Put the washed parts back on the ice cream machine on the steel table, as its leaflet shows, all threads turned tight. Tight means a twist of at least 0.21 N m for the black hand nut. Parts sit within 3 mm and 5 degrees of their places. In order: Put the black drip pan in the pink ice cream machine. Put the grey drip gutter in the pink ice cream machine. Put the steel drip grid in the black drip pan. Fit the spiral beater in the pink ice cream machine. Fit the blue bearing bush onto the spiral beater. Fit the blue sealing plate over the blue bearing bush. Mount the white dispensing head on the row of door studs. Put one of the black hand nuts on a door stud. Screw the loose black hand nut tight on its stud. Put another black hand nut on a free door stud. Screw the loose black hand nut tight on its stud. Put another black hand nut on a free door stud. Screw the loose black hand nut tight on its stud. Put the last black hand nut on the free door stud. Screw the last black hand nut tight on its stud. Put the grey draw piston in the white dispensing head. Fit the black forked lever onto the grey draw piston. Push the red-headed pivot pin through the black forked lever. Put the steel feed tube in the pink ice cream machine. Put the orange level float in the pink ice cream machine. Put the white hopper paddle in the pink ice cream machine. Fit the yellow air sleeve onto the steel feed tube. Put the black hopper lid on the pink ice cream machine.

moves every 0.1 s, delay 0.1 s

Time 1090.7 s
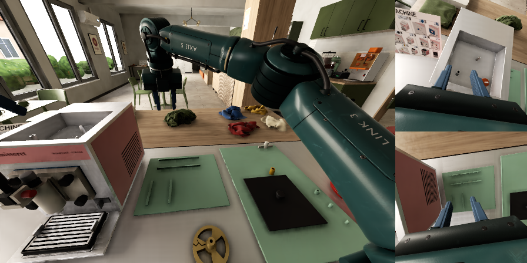C530 R472541363494597525598501520042e533509308 L381531327487576563598500520045e366521225

B509463484
B509464484
B508466485
B508467486
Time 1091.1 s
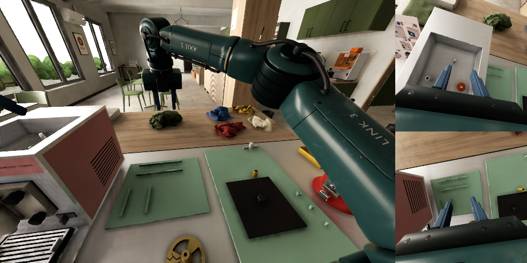C530 R472541363494597525598501520042e535509309 L381531327487576563598500520045e368521227

B508469487
B507472488
B506474489
B506476491
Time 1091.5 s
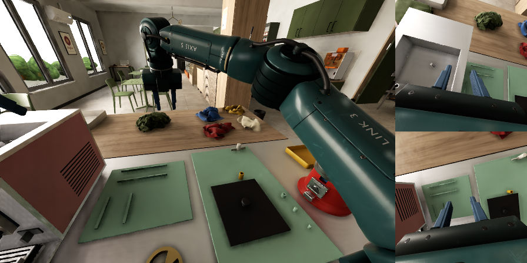C530 R472541363494597525598501520042e535509309 L381531327487576563598500521045e368521227

B506479492
B505483492
B503486493
B502489496
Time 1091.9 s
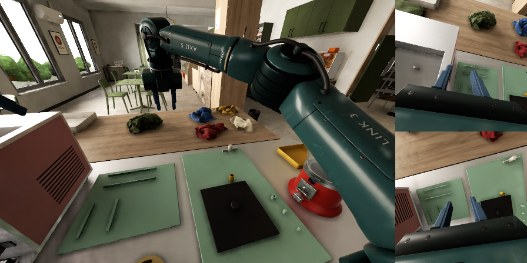C530 R472541363494597525598501520042e535509309 L381531327487576563598500521045e368521226

B502493498
B501497499
hold
hold
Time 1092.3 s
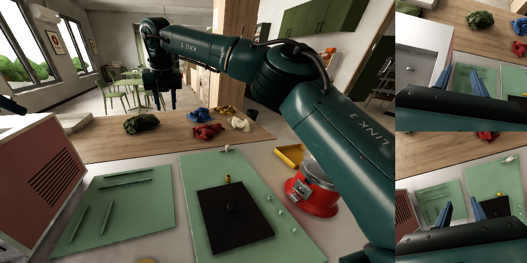C530 R472541363494597525598501520042e535509309 L381531327487576563598500521045e368521227

hold
hold
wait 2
R519513510502500500500
R537527520503499501500
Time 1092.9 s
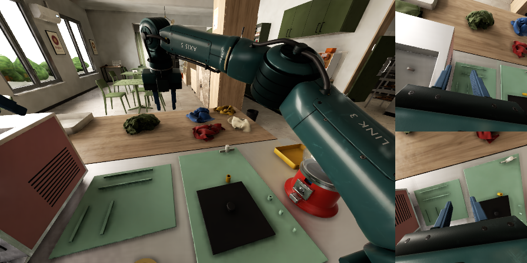C530 R472542363494596526598501520042e539509311 L381531327487576563598500520045e368521227

R545533525503499501500
R545532524503499501503
R543531522504500501500
R543531523504500501500
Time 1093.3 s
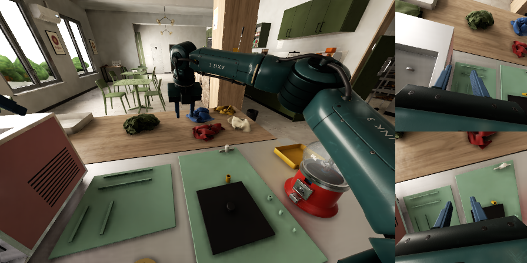C530 R492556374492595531598501521045e559516315 L381531327487576563598500520045e368521227

R543532524503499500500
R543532523503499500500
R543531523504499501500
R543531523504499501500
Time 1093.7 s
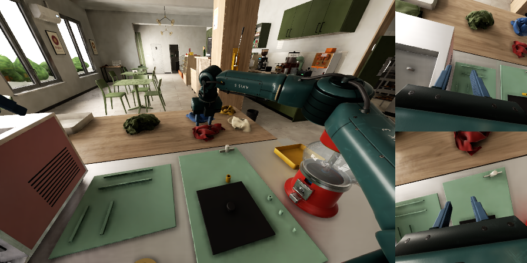C530 R511570384491593536598501522045e574524315 L381531327487576563598500520045e368521227

R543531523504500501500
R543531523504500501503
R543531523504499500500e519516496
R542530523503499500500e515514495
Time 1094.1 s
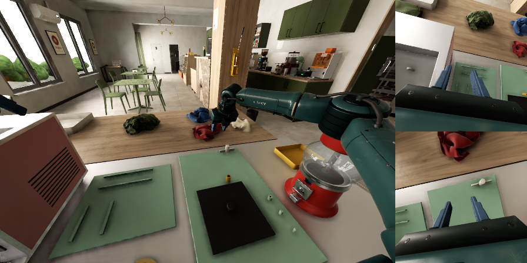C530 R530584394490590541597501523048e584532314 L381531327487576563598500520045e368521227

R538531522503500501500
R532531520503500501500
R522531516
R512531512502500500500
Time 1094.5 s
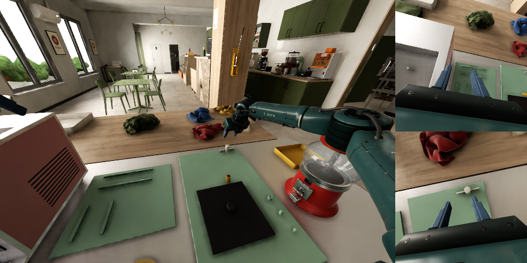C530 R547599404489589545597501524048e587540313 L381531327487576563598500520045e368521227

R503530509
R500528507
R499517504
R499505502
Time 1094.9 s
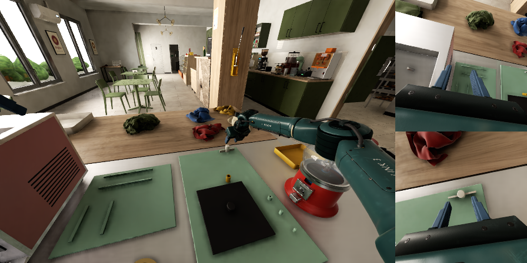C530 R548610407489588546597500524048e584546315 L381531327487576563598500520045e368521227

hold
hold
R500500500
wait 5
R499510504
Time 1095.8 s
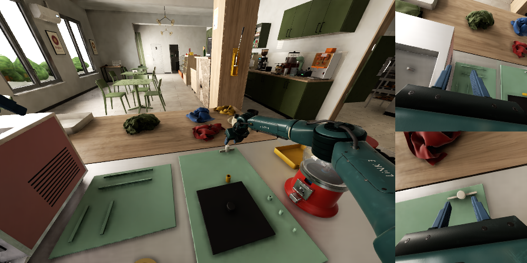C530 R547610407489588546597500524048e583546315 L381531327487576563598500520045e368521227

R498519508500499500500
R497522509
R498518508500499500500
R499514507
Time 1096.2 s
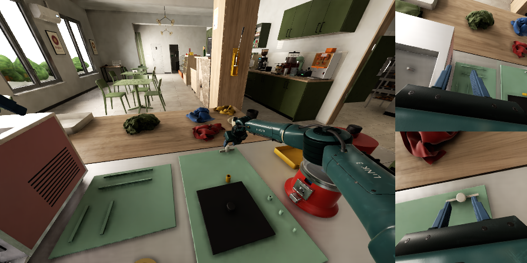C530 R546619411488588546597500525048e577552317 L381531327487576563598500520045e368521227

R499511506
R498510506
R498510505
hold
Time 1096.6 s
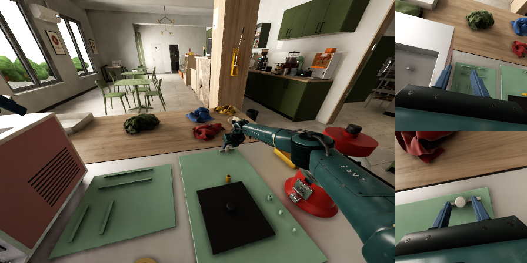C530 R546623413488588546597500525048e571556318 L381531327487576563598500520045e368521227

R500502501
R501500500
hold
hold
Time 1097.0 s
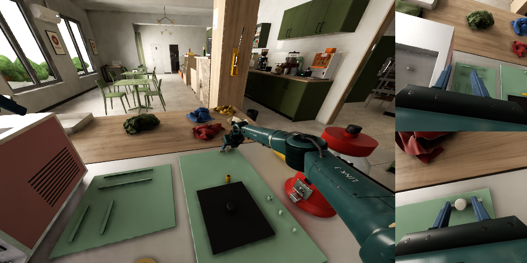C530 R546624413488588546597500525048e571556318 L381531327487576563598500520045e368521227

R500500500500500500460
R500500500500500500460
R500500500500500500460
R500500500500500500463
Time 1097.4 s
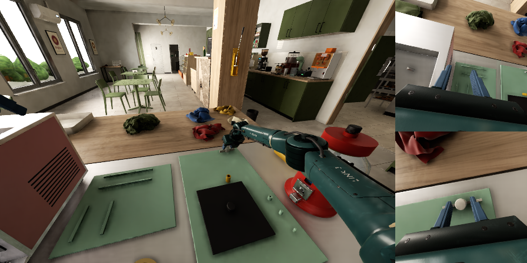C530 R546624413488588546597500525028e571556318 L381531327487576563598500520045e368521227

hold
hold
hold
hold
R500489500
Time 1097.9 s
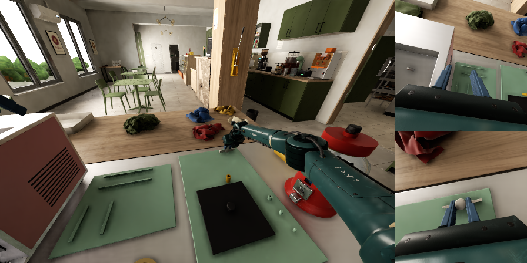C530 R546624413488588546597500525023e571556318 L381531327487576563598500520045e368521227

R500477500
R499471499
R494470497499501500500
R483464492499503500500
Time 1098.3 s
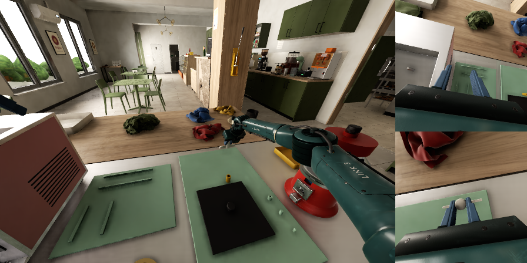C530 R545612413488588546597500524023e574550318 L381531327487576563598500520045e368521227

R471457487500504500500
R467454484500505500500
R467456484500505500500
R466456485500505500500
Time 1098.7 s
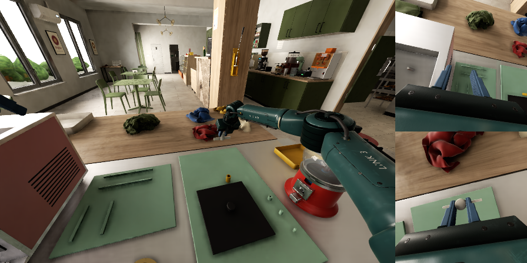C530 R531593407491588547598500517023e575538318 L381531327487576563598500520045e368521227

R466456485499505500500e484471500
R465455484499505500500
R467455484500505500500
R466455484500504500500
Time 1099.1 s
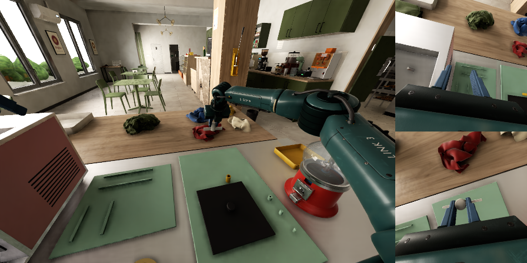C530 R516573400495588547600501510023e568526317 L381531327487576563598500520045e368521227

R467456485500504500500
R466455485500505500500
R465455484500505500500
R466455484500505500500
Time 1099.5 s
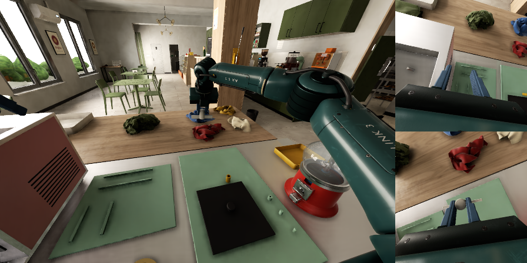C530 R501553393498588547600501503023e555516315 L381531327487576563598500521045e368521227

R466455485500505500500
R466455484500505500500
R468458485500505499500
R480474491500503500500
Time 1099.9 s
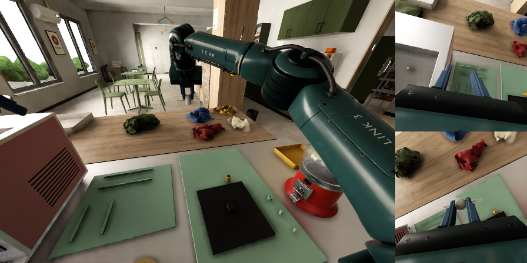C530 R486534386502589546600501495023e535509310 L381531327487576563598500521045e368521227

R494493497
hold
R501500501
hold
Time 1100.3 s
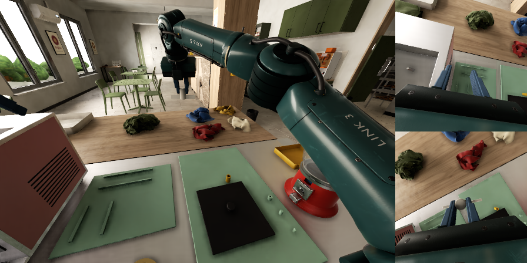C530 R485532385502589546600501494023e533508309 L381531327487576563598500520045e368521227

hold
hold
B500502500
B499504501
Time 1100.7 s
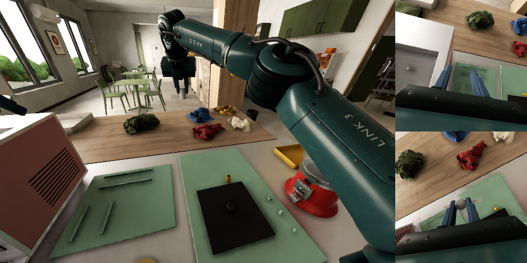C530 R485532385502589546600501494023e533508308 L381531327487576563598500520045e368521227

B499507503
B498510504
B498513504
B497516505
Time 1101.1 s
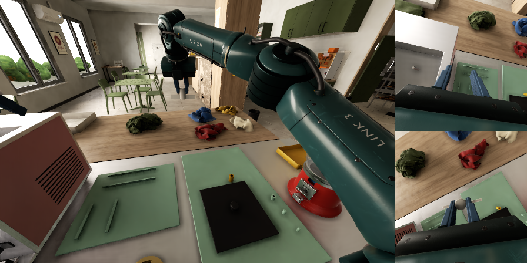C530 R485532385502589546600501494023e533508309 L381531327487576563598500520045e368521227

B497518507
B496521508
B496523508
B495526508
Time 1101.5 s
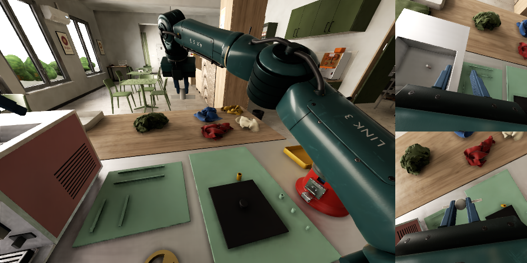C530 R485532385502589546600501494023e533508309 L381531327487576563598500520045e368521227

B495528509
B495529510
B494531511
B494533512
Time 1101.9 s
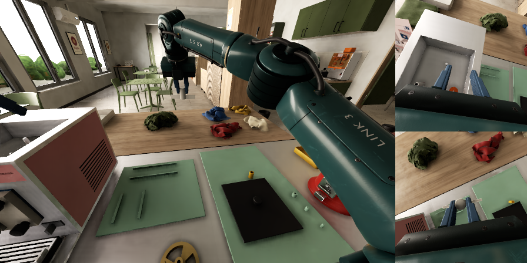C530 R485532385502589546600501494023e533508308 L381531327487576563598500520045e368521227

B493535512
B493536512
B493537513
B493537513
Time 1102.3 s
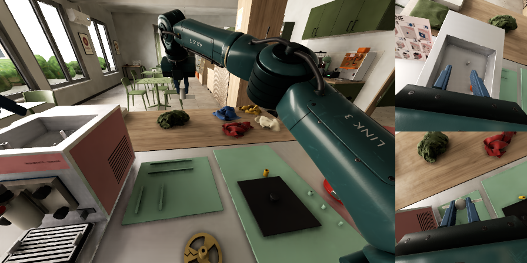C530 R485532385502589547600501494023e533508309 L381531327487576563598500520045e368521227

B493538513
B493539513
B493539514
B493539514
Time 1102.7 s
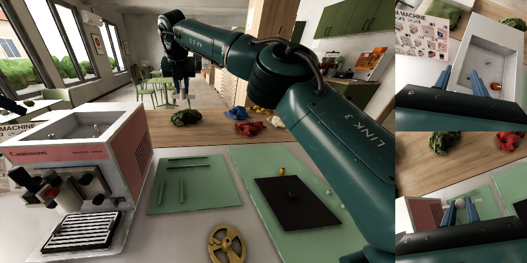C530 R485532385502589546600501494023e533508308 L381531327487576563598500520045e368521227

B493539513
B493538513
B493538513
B493537513
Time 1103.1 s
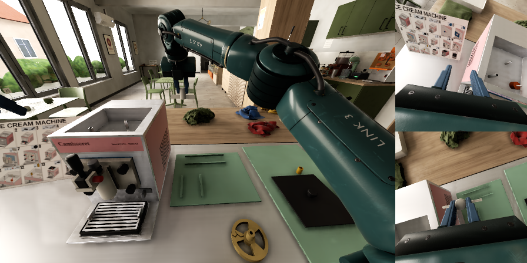C530 R485532385502589547600501494023e533508309 L381531327487576563598500520045e368521227

B493536513
B493534512
B494533511
B495531510
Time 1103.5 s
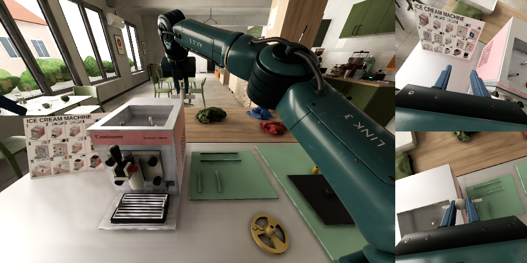C530 R485532385502588547600501494023e533508309 L381531327487576563598500520045e368521227

B495529510
B495528510
B495526509
B495523508
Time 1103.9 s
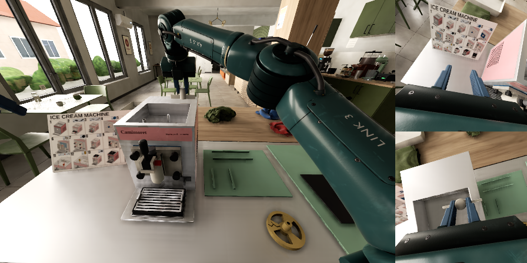C530 R485532385502588547600501494023e533508309 L381531327487576563598500520045e368521227

B496520507
B497518506
B498515505
B498512505
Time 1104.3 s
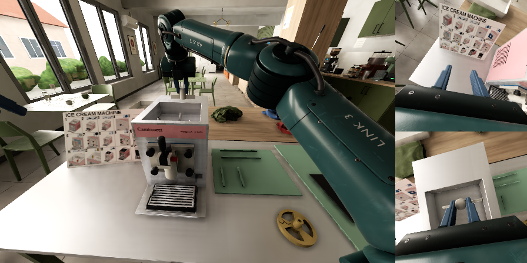C530 R485532385502588547600501494023e533508309 L381531327487576563598500520045e368521227

B498510504
B498507502
B499504501
hold
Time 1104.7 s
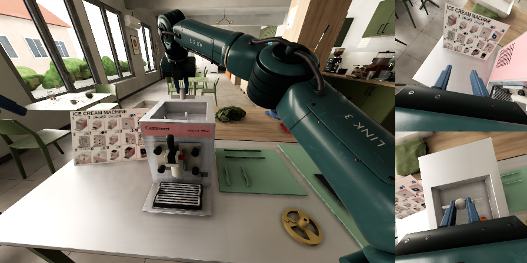C530 R485532385502588547600501494023e533508309 L381531327487576563598500520045e368521227

hold
hold
hold
R503509500
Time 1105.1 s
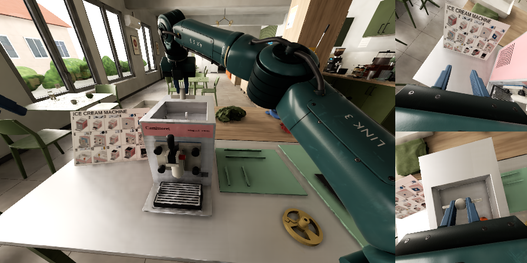C530 R485532385502589547600501494023e533508309 L381531327487576563598500520045e368521227

R505518501500501500500
R507521503
R506519502500501500500
R503512501
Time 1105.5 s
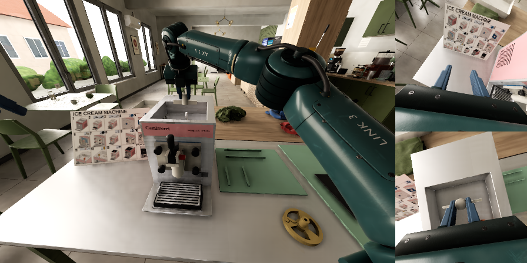C530 R487540386503588547600501493023e539510311 L381531327487576563598500520045e368521227

R501504500
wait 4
R500499500
R501499500
hold
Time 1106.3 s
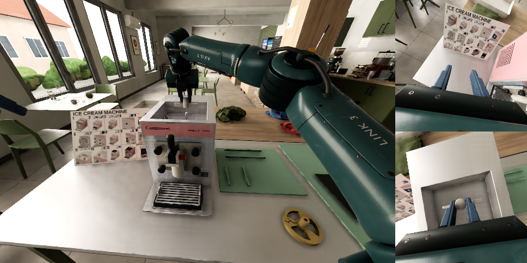C530 R488541386503588547600501493023e540511312 L381531327487576563598500520045e368521227

hold
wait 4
R500501500
R500503500
R500505500
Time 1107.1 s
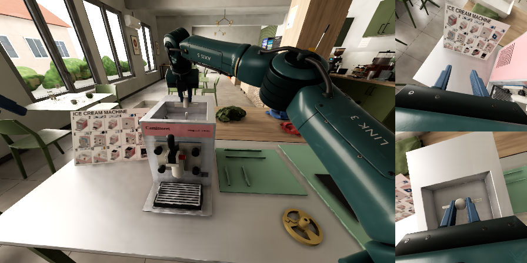C530 R488541386503588547600501493023e541511312 L381531327487576563598500520045e368521227

R500505499
R500505499
R500505500
R499506500500500499500
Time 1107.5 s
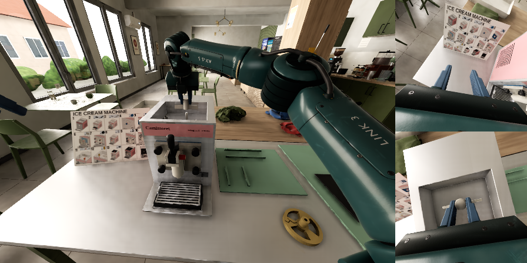C530 R488544386503588547600501493023e542511312 L381531327487576563598500520045e368521227

R499506500
R500505500
R501505500
R500506500
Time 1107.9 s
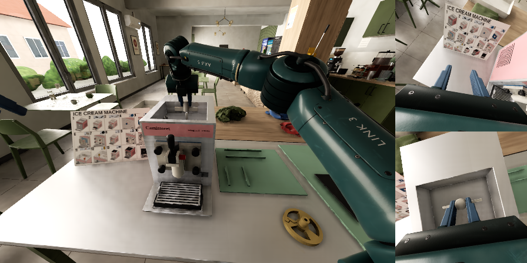C530 R488546386504588547600500493023e542512313 L381531327487576563598500520045e368521227

R500506500
R500505499
R500505499
R500505500
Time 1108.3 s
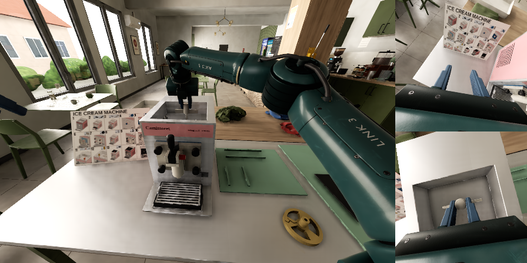C530 R488549385504588547600500493023e543513313 L381531327487576563598500520045e368521227

R500505500
R500505500
R500505500
R500505500
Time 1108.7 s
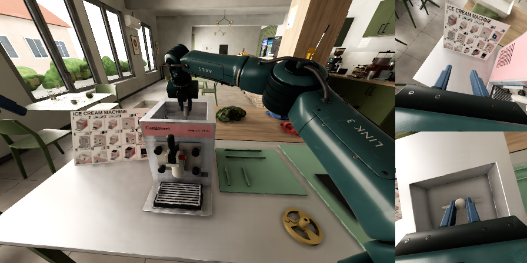C530 R488551385504588547600500493023e543514314 L381531327487576563598500520045e368521227

R500505500
R500506500
R500506500
R500505500
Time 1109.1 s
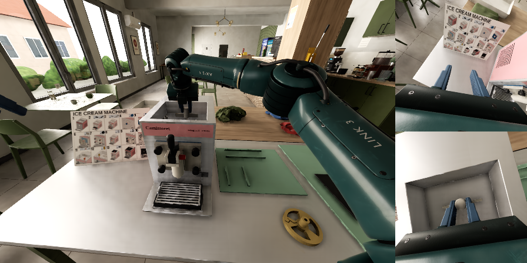C530 R488553386504588547600500493023e544515314 L381531327487576563598500520045e368521227

R500505500
R500505500
R500506500
R500504500
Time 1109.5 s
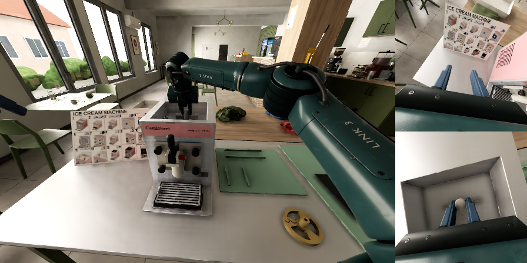C530 R488556386503588547600500493023e545516315 L381531327487576563598500520045e368521227

hold
hold
R500502500500500500517
hold
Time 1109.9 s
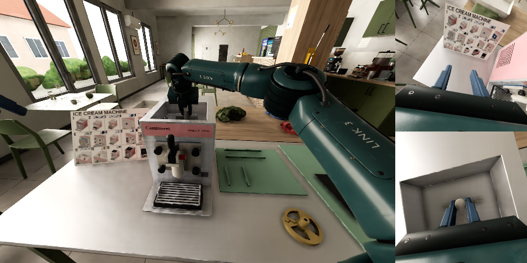C530 R488556386503588547600500493027e545516315 L381531327487576563598500520045e368521227

R500501500
hold
hold
hold
R500490500
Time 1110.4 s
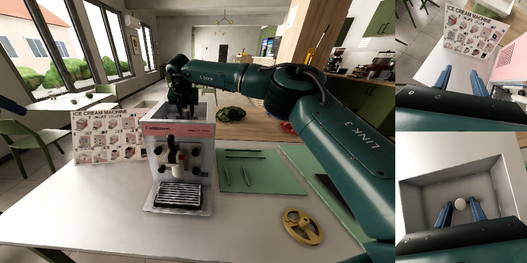C530 R488556385503588547600500493040e545516315 L381531327487576563598500520045e368521227

R500481500
R500477499
R500477500
R500477500
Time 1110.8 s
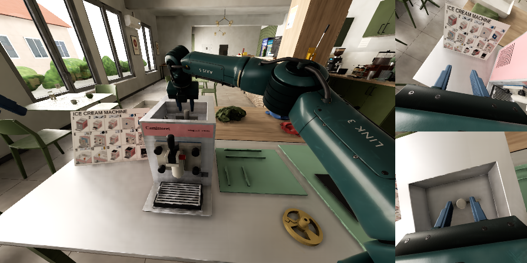C530 R488549385503588547600500493040e543513313 L381531327487576563598500520045e368521227

R500479500
R500487500
hold
hold
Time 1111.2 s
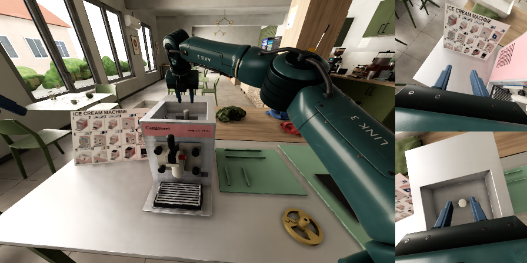C530 R488541385503588547600500493040e541511312 L381531327487576563598500520045e368521227

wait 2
R500500500
B500497498
B500492494
B501487490
